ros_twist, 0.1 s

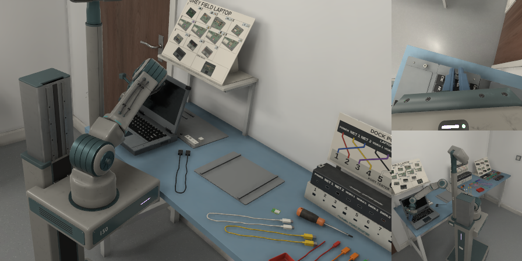R -335 558 60, -47 -4 -88, -10 99 0, 8. Base. Camera 963 -824 1013, -47 74 -48, 82 57 8

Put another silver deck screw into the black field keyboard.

twist: {linear: {x: 0.001, y: 0.000, z: -0.020}, angular: {x: 0.00, y: 0.00, z: 0.00}}
gripper: {position: 0.000}
cmd_vel: {linear: {x: 0.000, y: 0.000}, angular: {z: 0.00}}
